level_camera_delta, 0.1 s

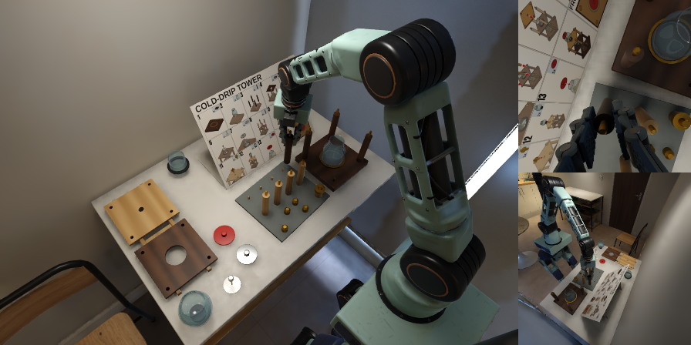R 101 742 698, 4 98 17, 97 1 -25, 21. Base. Camera 914, 1 80 60, 100 -1 0

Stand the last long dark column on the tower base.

R555497502500500499492 B500500500
